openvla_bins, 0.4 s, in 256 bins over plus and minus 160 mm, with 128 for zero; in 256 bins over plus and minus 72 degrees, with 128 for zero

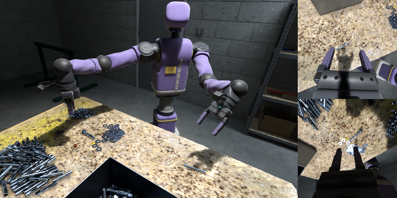R -320 42 685, -4 88 47, -28 -46 84, 30. L 216 102 611, -61 79 4, -50 -42 76, 64. Camera 560, 4 -88 -47

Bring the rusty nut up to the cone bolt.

127 150 139 128 128 128 113 127 150 139 128 128 128 240
